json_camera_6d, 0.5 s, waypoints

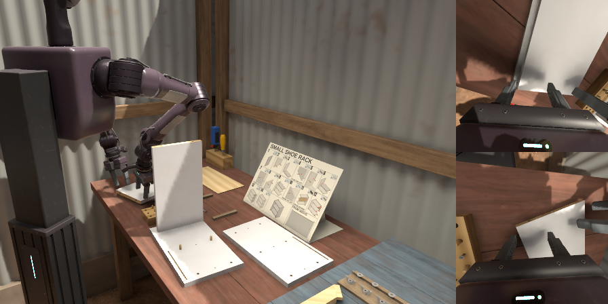R -389 177 1531, -19 84 51, -60 -51 61, 65. L -507 147 1621, 25 95 17, 86 -14 -49, 65. Base. Camera 711, 1 -95 -31
{"right": {"position": [-0.389, 0.177, 1.531], "rotation": [-0.774, 0.194, -0.602, -0.604, -0.512, 0.611], "gripper": 0.065}, "left": {"position": [-0.507, 0.147, 1.621], "rotation": [0.447, -0.275, 0.851, 0.858, -0.138, -0.495], "gripper": 0.065}, "base": [0.000, 0.000, 0.000]}

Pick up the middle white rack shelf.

{"right": {"position": [-0.392, 0.194, 1.541], "rotation": [-0.777, 0.195, -0.599, -0.601, -0.514, 0.612], "gripper": 0.065}, "left": {"position": [-0.502, 0.167, 1.625], "rotation": [0.445, -0.277, 0.852, 0.858, -0.139, -0.494], "gripper": 0.065}, "base": [0.000, 0.000, 0.000]}
